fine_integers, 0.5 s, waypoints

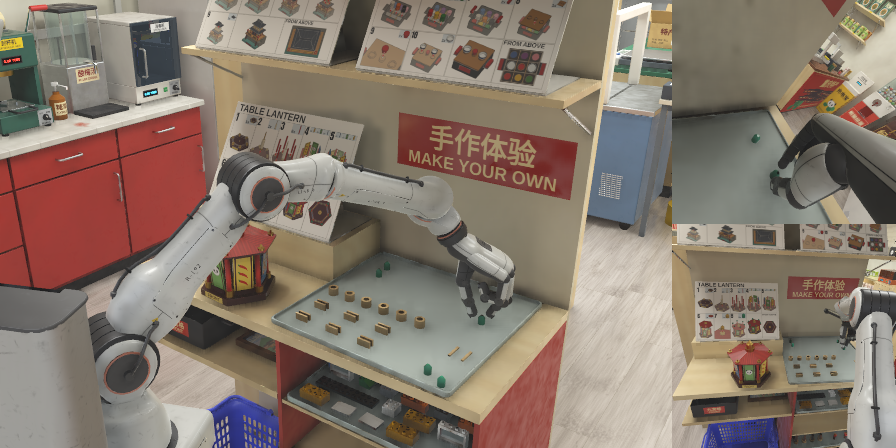R 587 -576 43, -1 1 -100, 16 -99 -1, 6, tips 22 47 177, 22 86 178, 9 62 106, -14 57 94, -30 55 85. Base. Camera -814 -572 831, 90 21 -39, 22 -97 0
58692,-57595,4253,-31187,-2578,138,593,2174,4672,17679,2199,8576,17826,882,6213,10576,-1383,5705,9401,-3015,5542,8468,0,0,0

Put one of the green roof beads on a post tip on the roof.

58722,-57575,2858,-31195,-2581,129,600,2177,4655,17683,2233,8592,17842,866,6198,10520,-1389,5708,9420,-2968,5546,8478,-11,-8,1
